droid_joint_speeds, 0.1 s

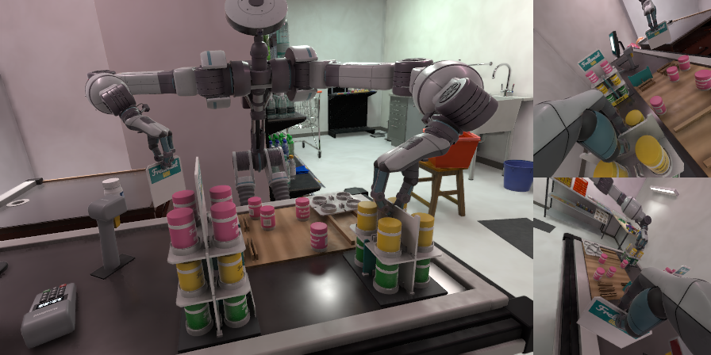R joints 108 112 -91 137 110 -46 -36, 402 -402 224, 5 7 -100, 64 76 8, 0, tips 21 48 153, 30 67 154, 6 68 154. L joints 111 33 -92 60 129 -69 -74, 866 141 176, -1 -8 -100, 2 100 -8, 8, tips 21 -43 153, 30 -71 155, 6 -72 155. Torso joints 453. Camera 1427 -241 469, -93 17 -31, 20 98 -7

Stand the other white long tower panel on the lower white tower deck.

[-0.01, 0.00, -0.02, 0.00, -0.01, 0.01, -0.01, 1.00, 0.000, 0.000, 0.000, 0.000, 0.000, 0.000, 0.000, 0.000, 0.000, 0.12, 0.02, -0.11, 0.06, 0.10, 0.01, 0.04, 0.87, 0.000, 0.000, 0.000, 0.000, 0.000, 0.000, 0.000, 0.000, 0.000, 0.006]
